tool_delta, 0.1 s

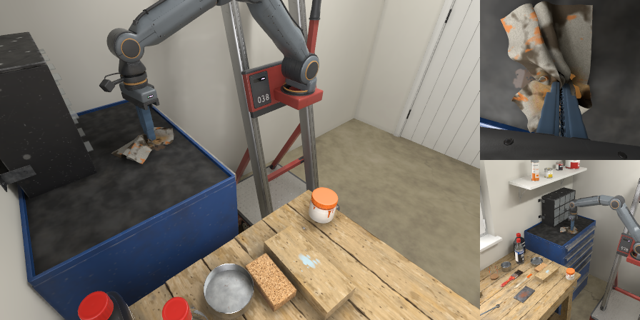R -300 438 713, 0 100 -1, -73 1 68, 3. Camera 593, -2 61 80, 100 3 0

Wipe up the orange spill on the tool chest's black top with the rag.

R497518502500500500497
